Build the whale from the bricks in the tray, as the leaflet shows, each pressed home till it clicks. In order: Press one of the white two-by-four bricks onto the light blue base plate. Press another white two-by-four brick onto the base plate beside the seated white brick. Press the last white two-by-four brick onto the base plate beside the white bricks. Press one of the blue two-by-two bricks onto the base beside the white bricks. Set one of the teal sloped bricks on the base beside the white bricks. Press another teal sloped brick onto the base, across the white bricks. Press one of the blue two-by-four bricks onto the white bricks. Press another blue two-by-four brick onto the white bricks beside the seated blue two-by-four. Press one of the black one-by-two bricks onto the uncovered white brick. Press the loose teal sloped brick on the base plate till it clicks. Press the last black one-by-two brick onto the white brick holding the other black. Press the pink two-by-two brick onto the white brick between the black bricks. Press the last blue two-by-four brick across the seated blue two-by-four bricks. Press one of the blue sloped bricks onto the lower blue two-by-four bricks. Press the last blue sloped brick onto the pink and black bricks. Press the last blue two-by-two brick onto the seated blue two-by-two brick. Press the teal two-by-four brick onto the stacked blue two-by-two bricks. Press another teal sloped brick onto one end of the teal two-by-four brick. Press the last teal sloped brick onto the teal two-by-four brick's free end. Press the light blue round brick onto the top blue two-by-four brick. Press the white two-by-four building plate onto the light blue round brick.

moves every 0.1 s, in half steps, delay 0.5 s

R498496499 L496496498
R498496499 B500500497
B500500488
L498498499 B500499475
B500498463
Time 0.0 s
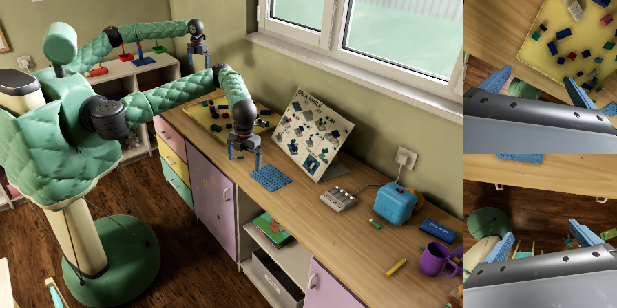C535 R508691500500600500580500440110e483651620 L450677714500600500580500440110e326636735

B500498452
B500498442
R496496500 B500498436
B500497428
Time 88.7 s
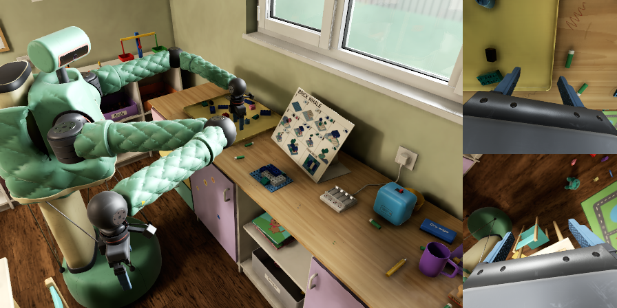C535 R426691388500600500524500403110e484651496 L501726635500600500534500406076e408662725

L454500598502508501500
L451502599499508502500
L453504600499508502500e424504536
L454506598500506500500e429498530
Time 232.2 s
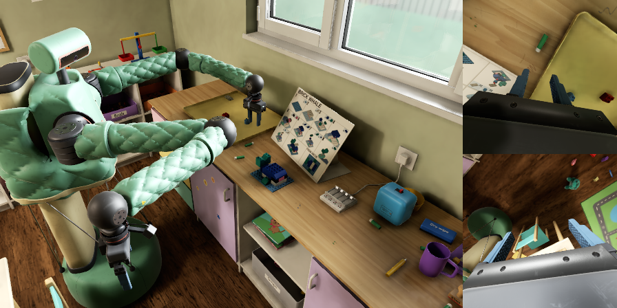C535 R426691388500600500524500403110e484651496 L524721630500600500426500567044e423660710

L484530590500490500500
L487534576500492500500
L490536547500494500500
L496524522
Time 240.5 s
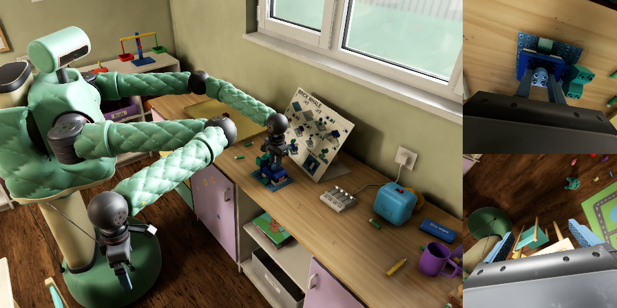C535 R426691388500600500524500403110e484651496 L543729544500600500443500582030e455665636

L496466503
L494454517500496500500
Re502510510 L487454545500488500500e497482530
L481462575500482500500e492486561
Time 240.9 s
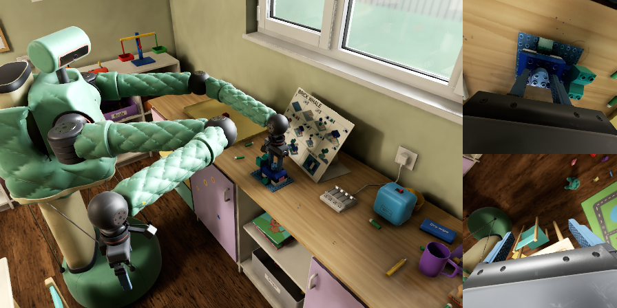C535 R426691388500600500524500403110e484651496 L543730544500600500443500582043e455666636

L476472598500480500500e484492581
L474482607500478500500e483500585
L473486609500478500500e476500589
L474486607499478502500e474498583
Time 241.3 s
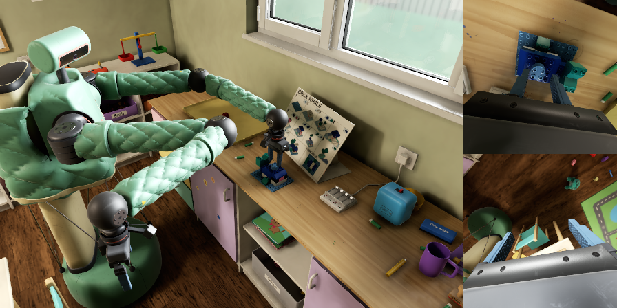C535 R426691388500600500524500403110e484651496 L541722548500600500440500580043e454661641

L472488611499478502500
L470492610500478500500
L472494611502478501500
L473494609501478503500e465504570
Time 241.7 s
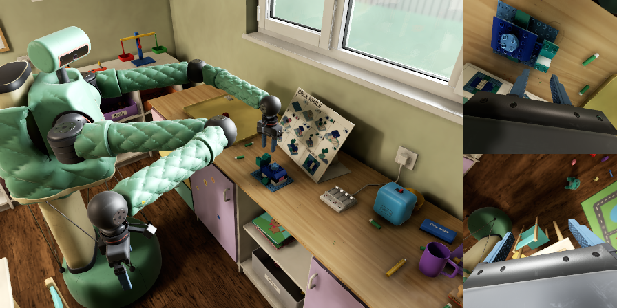C535 R426691388500600500524500403110e484651496 L536718569501600500428500569043e449658663

L474494607499478502500e460502572
L473496609500476500500e455506574
L473498609500478500500e456506567
L473498609500478500500
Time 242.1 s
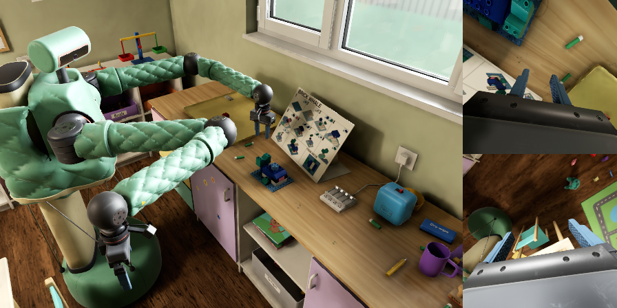C535 R426691388500600500524500403110e484651496 L530717593501600500417500556043e441658684

L474494607500478500500
L473498609500478500500
L472500611500478500500e449506557
L472502611501478503500e450500551
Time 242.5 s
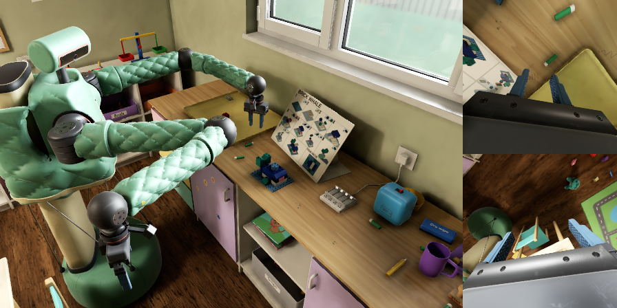C535 R426691388500600500524500403110e484651496 L524717617500600500409500541043e429657702

L471500608501478503500
L472500607500478500500
L473500609500478500500e449506544
L474504607500478500500
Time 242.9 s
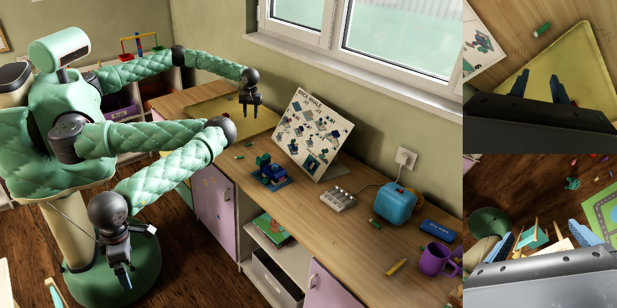C535 R426691388500600500524500403110e484651496 L518717640501600500403501525043e416658717

L473504609500478500500
L472506607500478500500
L474504607500478500500e454508531
L474506607500478500500e458500526
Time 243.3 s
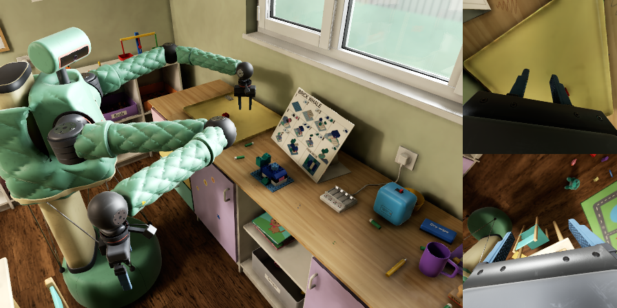C535 R426691388500600500524500403110e484651496 L512718664500600500400500509043e403658728

L473506609500478500500
L472508607500478500500
L473510609502476501500
L475512606502478501500e468510515
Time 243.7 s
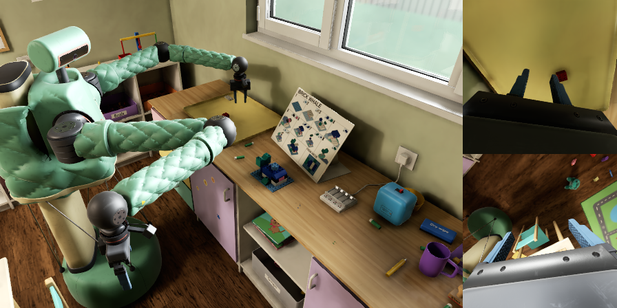C535 R426691388500600500524500403110e484651496 L507719687500600499400500492043e390659738

L474510603501478498500e471508514
L473512605501478498500e471506513
L473518605500478500500e477510511
L475520604500478500500e483512507
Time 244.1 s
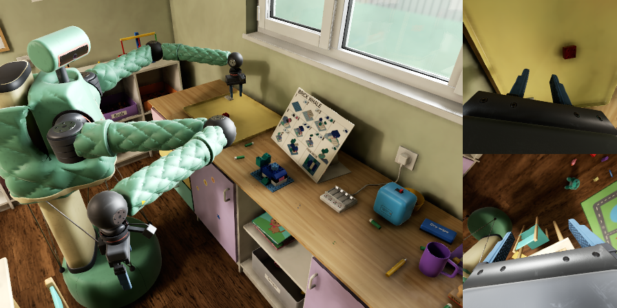C535 R425691388500600500524500403110e484651496 L501721711500600499403500475043e378661744

L475528599502478501500e487514505
L479532579503482499500
L487530549501488498500
L493522523500492500500
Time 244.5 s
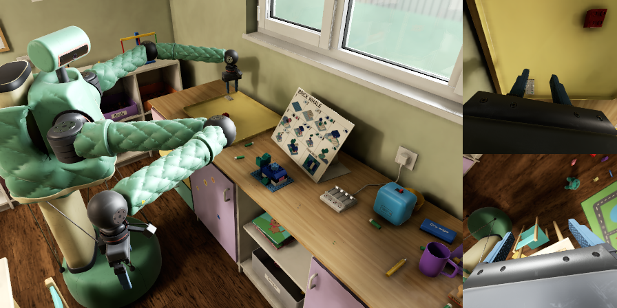C535 R425691388500600500524500403110e484651496 L495725734500600499409500459043e369662748

L497508505
L498498499
hold
hold
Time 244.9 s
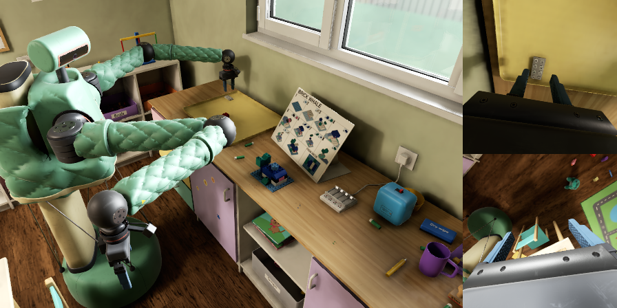C535 R425690388500600500524500403110e484651496 L491733752500600499415500447043e364664750

hold
hold
L499494493
hold
hold
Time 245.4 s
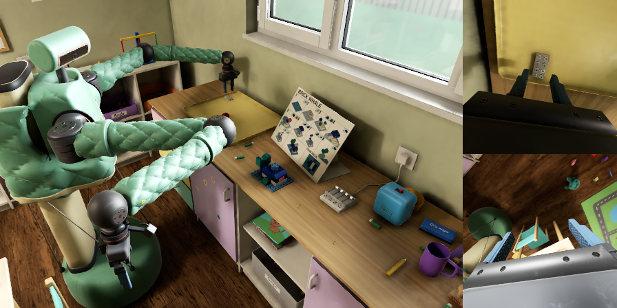C535 R426691388500600500524500403110e484651496 L490734753500600499416500446043e364665750

hold
L499502497
L499510497
L498518499
L498524499
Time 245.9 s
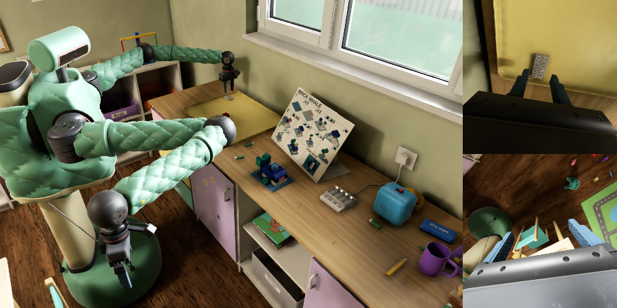C535 R426691388500600500524500403110e484651496 L490734752500600500416500446043e364665750

L499532497
L499536497
L498530499
L498520499
L499506497
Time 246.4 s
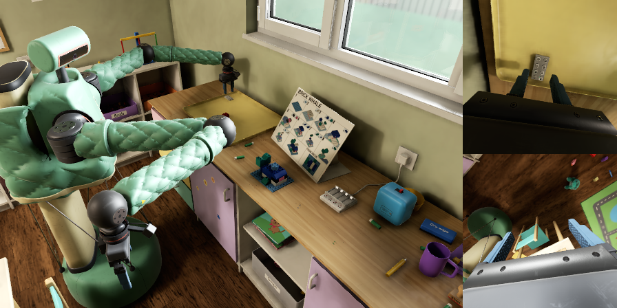C535 R426691388500600500524500403110e484651496 L490737752500600500416500446043e364666749

hold
hold
hold
L498496499500498500460
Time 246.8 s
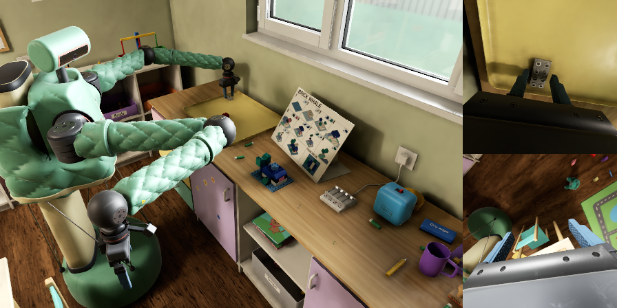C535 R426691388500600500524500403110e484651496 L491745752500600499416500446043e365669749

L498498499500498500460
L499496497500500500460e514498494
L499496497503500499490
L499492497503500499490
L496470498500500500490
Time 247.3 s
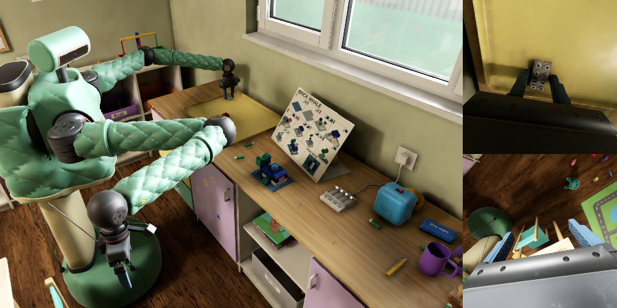C535 R426691388500600500524500403110e484651496 L491746752500600499416500446043e365669749

L498444495500502500500
L503432475500508500500
L511434450500514500500
L518442424500520500500e535480488
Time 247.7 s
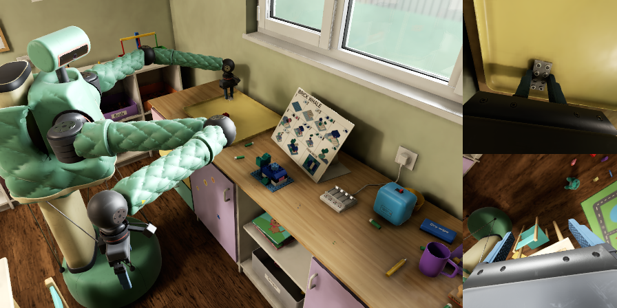C535 R426691388500600500524500403110e484651496 L491746752500600500416500445031e365668749

L520452405499522502500
L523460395500522500500
L524468393500522500500
L524472393500522500500e554492476
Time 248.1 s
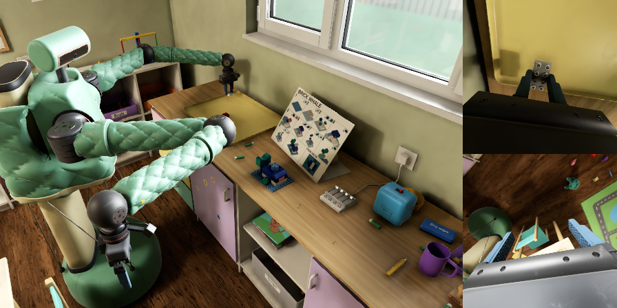C535 R425690388500600500524500403110e484651496 L492733747501600500413501450031e365665749

L524476393500522500500e558490473
L524476389500522500500e562496470
L523480391499522502500e562502468
L523482391499522502500e565496463
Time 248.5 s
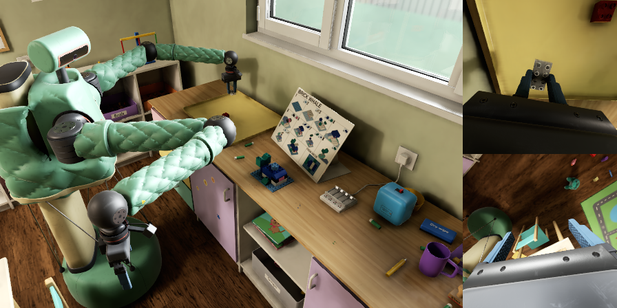C535 R426691388500600500524500403110e484651496 L497725725500600500406500466031e372662747

L524484393498522499500e565500463
L524484393498522499500e564504460
L525482392500522500500e570494454
L523490391500522500500e571500450
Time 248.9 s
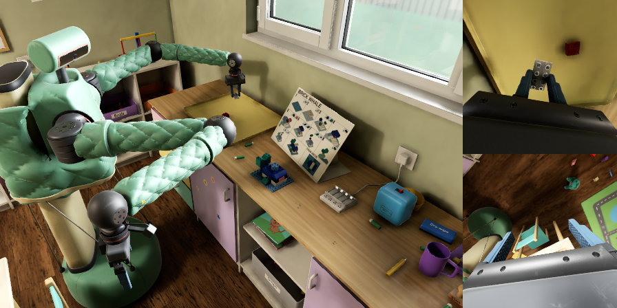C535 R426690388500600500524500403110e484651496 L504720699500600500401500484031e382660742

L524484393500522500500
L523486391498524499500
L523490391500524500500
L525488392500522500500e572498435
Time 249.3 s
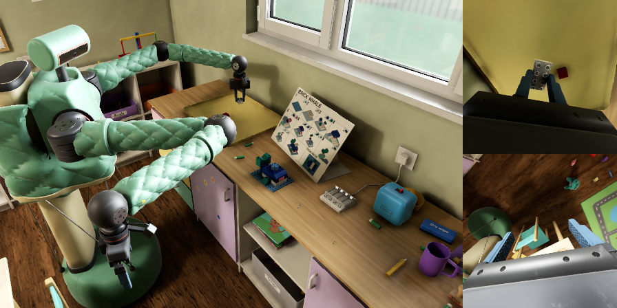C535 R425691388500600500524500403110e484651496 L509718678500600500400500499031e395658734

L524490393498520499500e568496435
L523490391499522497500e568500431
L522492393501522498500e568508426
L523492395500522500500e564508425
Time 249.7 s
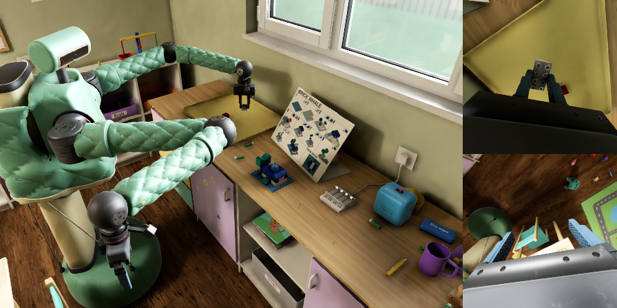C535 R426691388500600500524500403110e484651496 L515716655500600500401500516031e408658724

L522492393498524499500e565504418
L522494393500522500500e563504413
L524494393500522500500e560510411
L524494393498522499500e556508409
